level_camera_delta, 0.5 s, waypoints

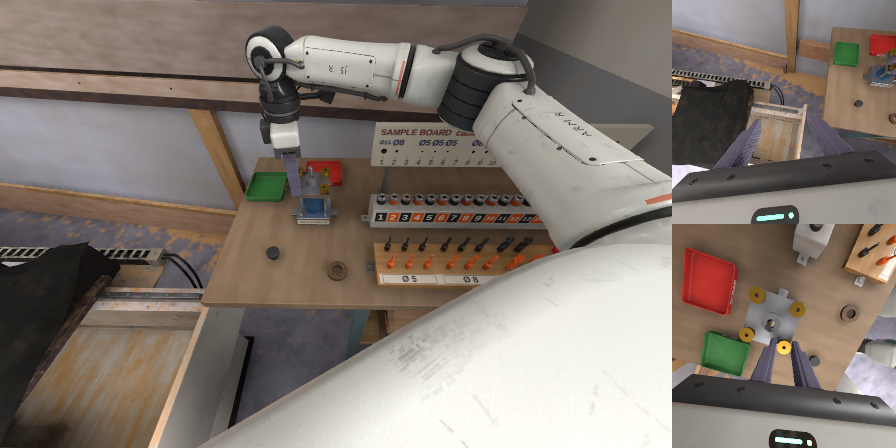R -97 355 417, 0 100 0, 17 0 -99, 27. L -447 165 125, -14 87 48, 96 -1 29, 85. Base. Head -26 50. Camera 489, 0 77 64, 100 0 0

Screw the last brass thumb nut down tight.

R500502500500486500507 L500500500 B500500500
